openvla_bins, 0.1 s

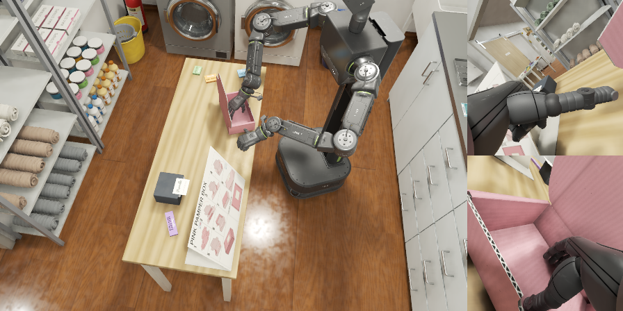R 17 -215 1805, -2 52 85, -81 50 -32, 65, tips 14 0 104, 18 79 105, 3 78 105, -11 79 102, -23 80 90. L 29 -35 1563, -34 57 75, 89 -6 45, 13, tips 90 0 67, 16 -25 74, 4 -27 61, -7 -23 59, -15 -23 61. Base. Camera 1448, 1 -52 -86

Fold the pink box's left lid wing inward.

128 128 128 128 128 128 216 128 128 128 128 128 128 128 128 128 128 128 128 128 128 128 118 130 130 128 122 120 44 128 128 128 128 128 127 128 127 127 128 127 127 128 128 127 128 128 128
